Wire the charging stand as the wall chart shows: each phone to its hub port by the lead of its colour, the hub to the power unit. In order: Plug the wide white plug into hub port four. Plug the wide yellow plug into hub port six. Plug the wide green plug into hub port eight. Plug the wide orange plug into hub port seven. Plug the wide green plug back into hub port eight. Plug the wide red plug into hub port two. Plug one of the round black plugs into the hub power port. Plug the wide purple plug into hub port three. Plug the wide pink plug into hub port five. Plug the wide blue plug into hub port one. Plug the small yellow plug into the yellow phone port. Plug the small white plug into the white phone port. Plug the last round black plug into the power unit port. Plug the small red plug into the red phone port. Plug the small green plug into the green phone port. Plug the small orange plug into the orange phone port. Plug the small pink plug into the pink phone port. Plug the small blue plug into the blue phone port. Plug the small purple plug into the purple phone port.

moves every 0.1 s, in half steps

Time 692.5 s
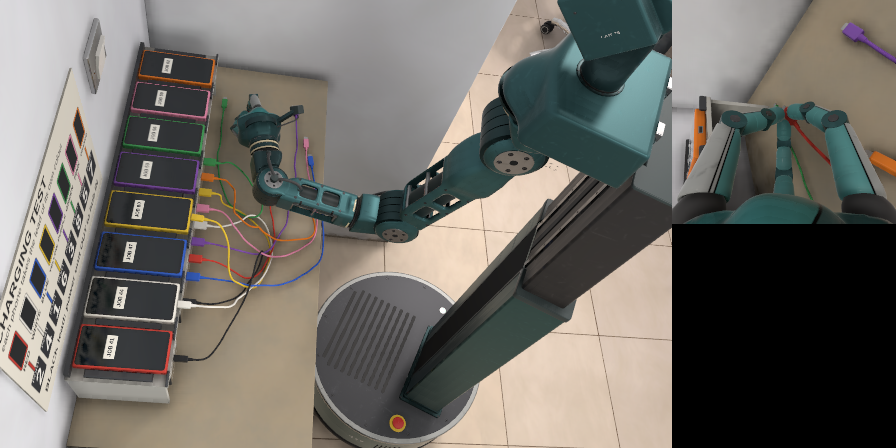C560 R497792476477552582512585449007t500492649i512507652m488507652e578778408

R486476477506446502500
R489480469506446502500
R489482465505448503500
R490486460505448503500
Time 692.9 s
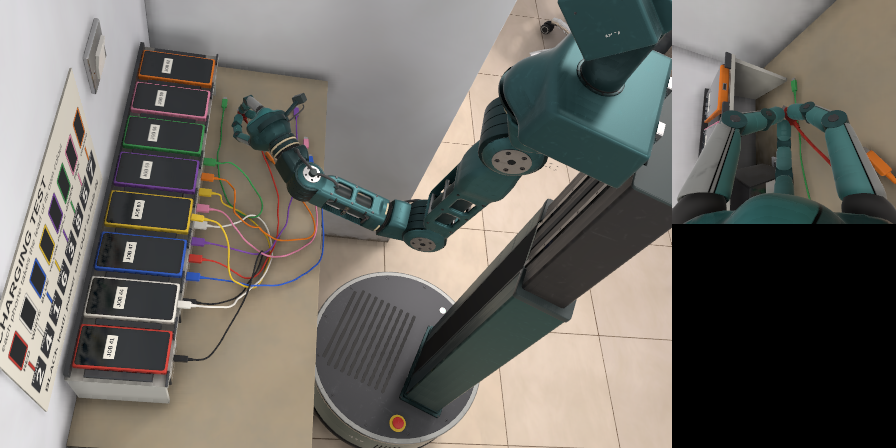C560 R494787469447549569529587460007t500492649i512507652m488507652e593782406

R489490457503450502500
R490492456502450504500
R489490455503452507500
R491496451503452507500
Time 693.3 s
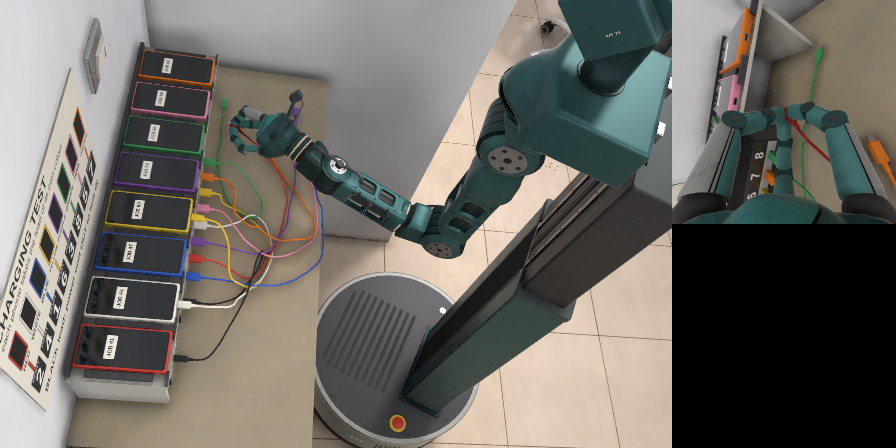C560 R491785459424546547539589475007t500492649i512507652m488507652e602782404

R490500449503450507500
R491500447503450509500
R490502446502452511500
R491506451503456509500
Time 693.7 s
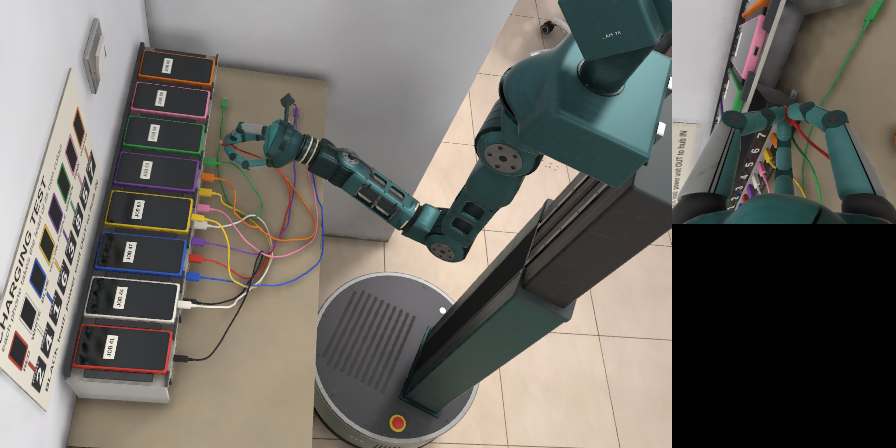C560 R488785447410540518539592491007t500492649i512507652m488507652e604782402

R490508460503462507500
R480514475501478506500
R470518490
R475518498500498500500
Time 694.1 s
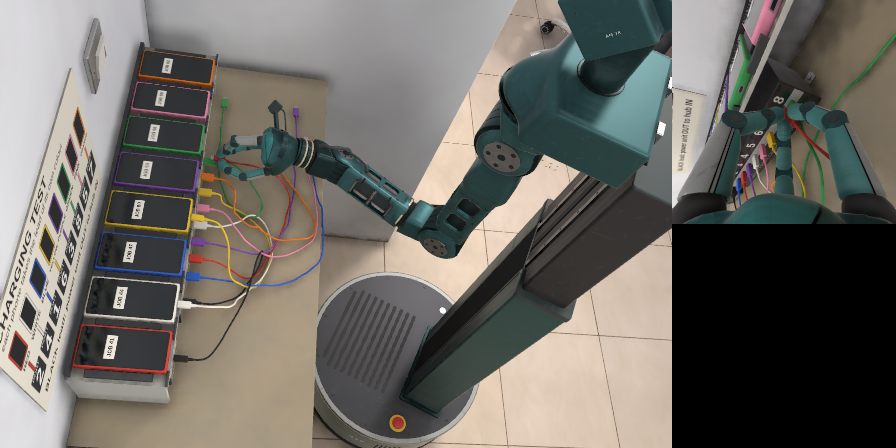C560 R484788441407536503536593499007t500492649i512507652m488507652e601782404

R486514500
R494510501
hold
hold
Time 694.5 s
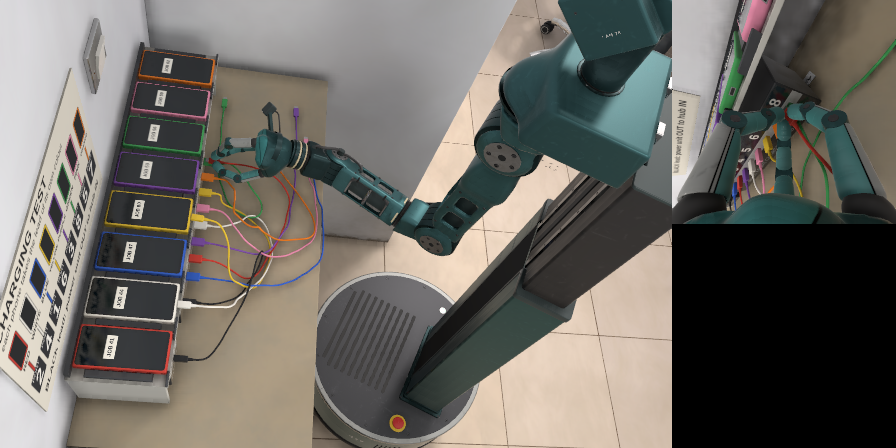C560 R483790441407536502536593499007t500492649i512507652m488507652e599782405

hold
hold
hold
hold
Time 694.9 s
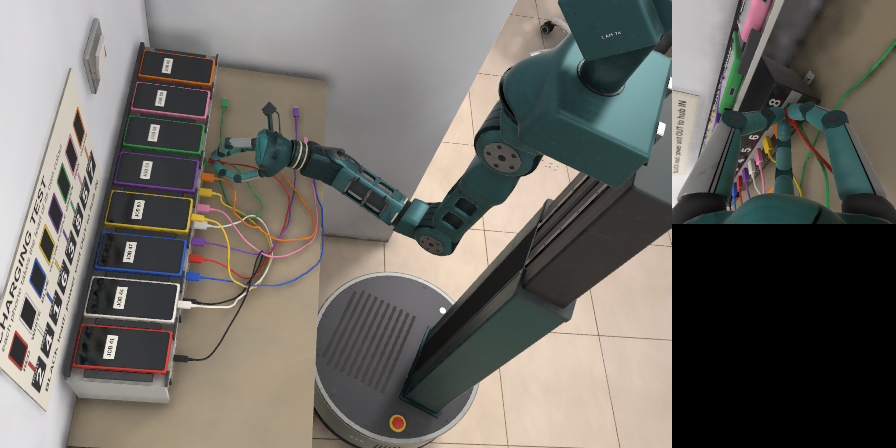C560 R483790441407536502536593499007t500492649i512507652m488507652e599782405

R502500501t500499500i494496497m507496497
Rt500496502i498499499m503498499
Rt500493503i501501501m499500501
R500502500
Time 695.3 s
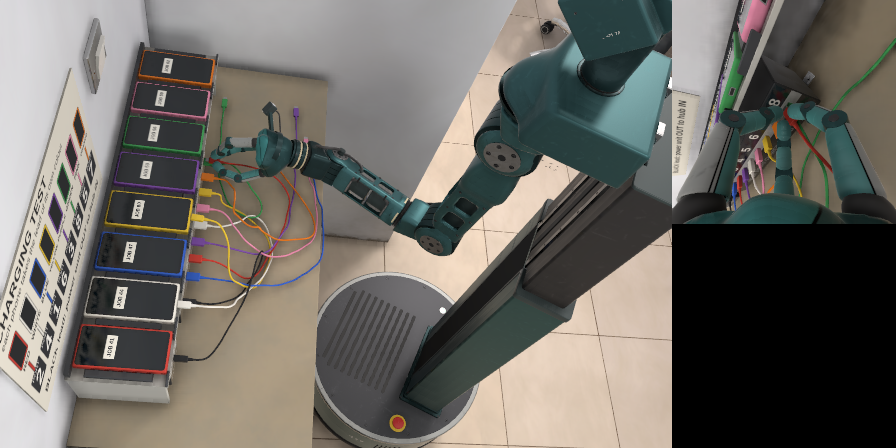C560 R483790441407537502537593499011t500488651i513507652m487507652e599782405

Ri501501500m499500500
hold
hold
R500504500
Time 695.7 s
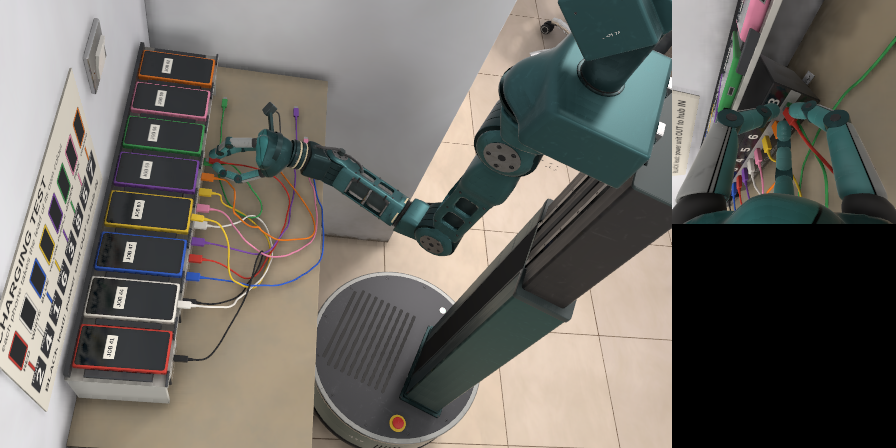C560 R483790441407537502537593499015t500485652i514508652m486508653e599782405

hold
R500502500
R500502500
hold
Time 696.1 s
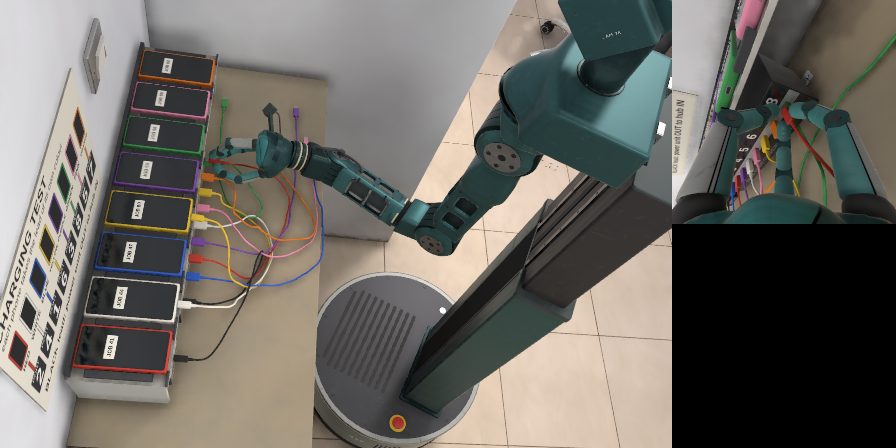C560 R483791441407537502537593499015t500485652i514508652m486508653e599782405

hold
Ri499499500
hold
Rm501499500
hold
Rt500503500m501500500
Rt500502499i497498499m503498499
R497502501t500505497i492496496m508496496
Rt500508496i487493493m513493493
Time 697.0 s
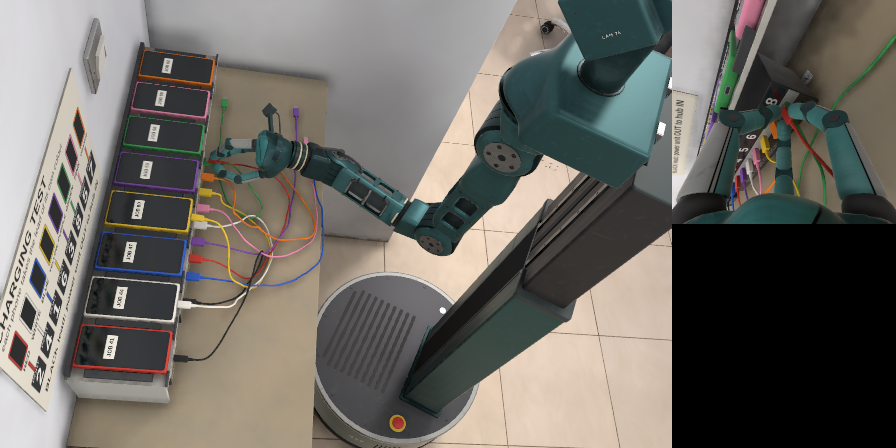C560 R483791441407537502536593499010t500489651i512507652m487507652e599782405

Rt500509495i485491491m515491491
hold
Ri486492492
R500500500t500501500
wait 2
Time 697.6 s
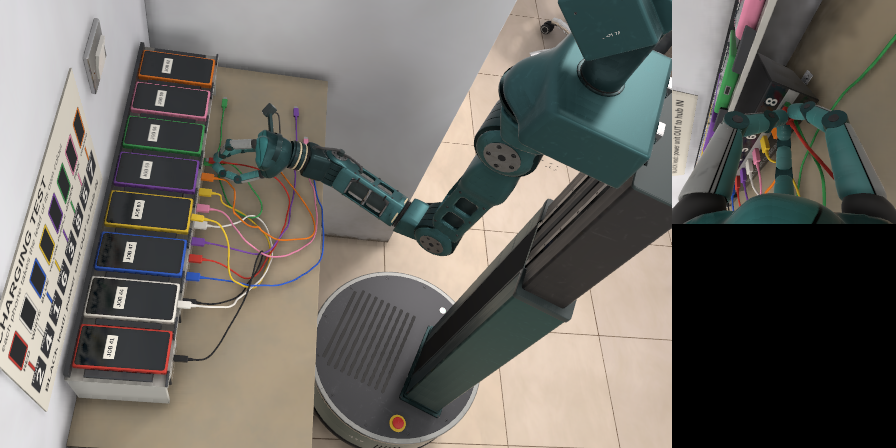C560 R483791441407537502537593499004t500497647i512507652m488507652e599782405

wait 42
R502500501
R502498501
hold
R503496499
R503494499
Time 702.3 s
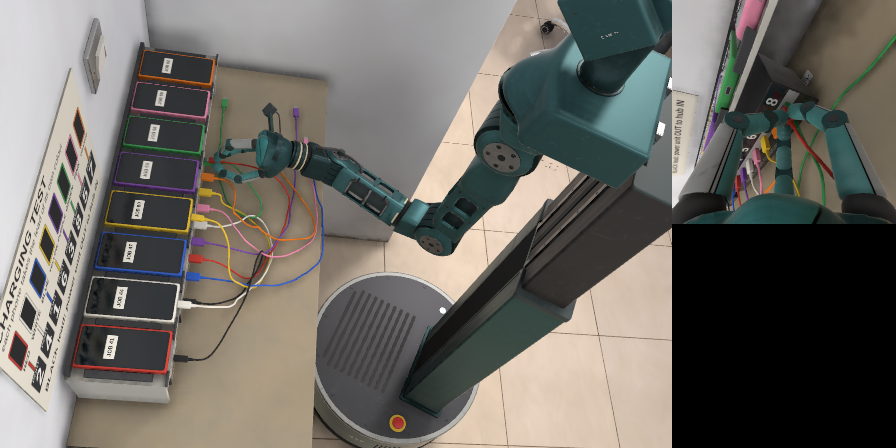C560 R483791441407537502537593499004t500497647i512507652m488507652e599782405

R507490500
R510486499
R514484500
R514486500
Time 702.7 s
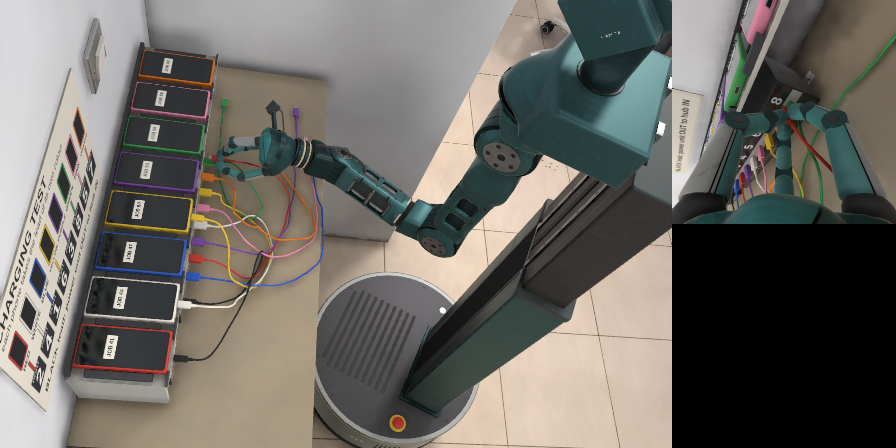C560 R485788441407537502537593499004t500497647i512507652m488507652e601782404

R510490499
hold
hold
hold
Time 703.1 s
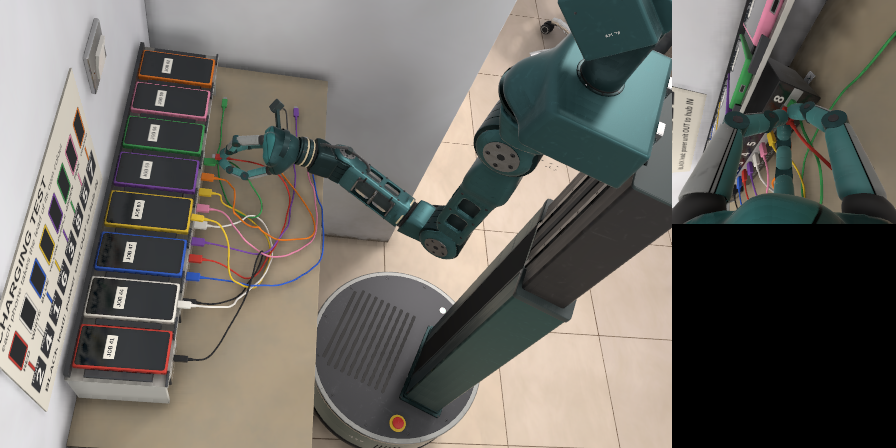C560 R486787441407537502537593499004t500497647i512507652m488507652e602782404

R503486488501506503500
R508470472498510506500
R514458457498514506500
R516450449498516506500
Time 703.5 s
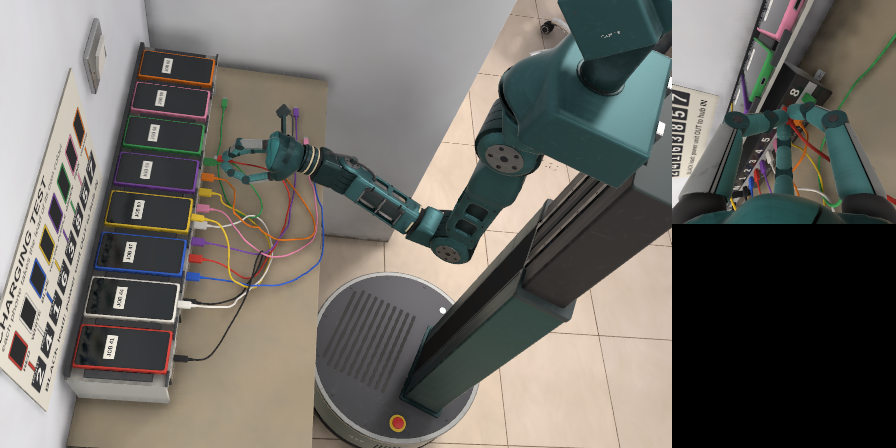C560 R488780435406533510533594496004t500497647i512507652m488507652e607782401

R517446444497514505500
R518448443494510501500
R518448438495506497500
R517450433496502495500
